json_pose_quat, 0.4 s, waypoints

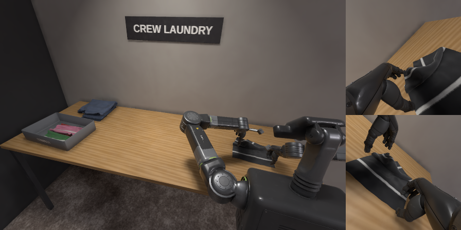R 492 -70 43, 9 1 -100, 99 7 9, 38, tips 15 20 125, 21 73 125, 4 73 125, -13 74 122, -28 75 109. L 595 104 73, 9 -1 -100, -98 17 -9, 84, tips 15 3 124, 21 -98 127, 4 -94 125, -12 -94 122, -28 -103 103. Base. Camera -339 292 733, 83 25 -50, 30 -95 2
{"right": {"position": [0.492, -0.070, 0.043], "rotation": [0.030, 0.683, 0.729, 0.033], "gripper": 0.038, "thumb": [0.015, 0.020, 0.125], "index": [0.021, 0.073, 0.125], "middle": [0.004, 0.073, 0.125], "ring": [-0.013, 0.074, 0.122], "little": [-0.028, 0.075, 0.109]}, "left": {"position": [0.595, 0.104, 0.073], "rotation": [0.031, -0.643, 0.764, -0.036], "gripper": 0.084, "thumb": [0.015, 0.003, 0.124], "index": [0.021, -0.098, 0.127], "middle": [0.004, -0.094, 0.125], "ring": [-0.012, -0.094, 0.122], "little": [-0.028, -0.103, 0.103]}, "base": [0.000, 0.000, 0.000]}

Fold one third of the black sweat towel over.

{"right": {"position": [0.492, -0.071, 0.042], "rotation": [0.030, 0.680, 0.732, 0.033], "little": [-0.028, 0.076, 0.109]}, "left": {"position": [0.565, 0.105, 0.073], "rotation": [0.029, -0.639, 0.768, -0.032], "gripper": 0.074, "thumb": [0.015, -0.005, 0.124], "index": [0.021, -0.104, 0.124], "middle": [0.004, -0.088, 0.125], "ring": [-0.012, -0.088, 0.122], "little": [-0.028, -0.104, 0.102]}}
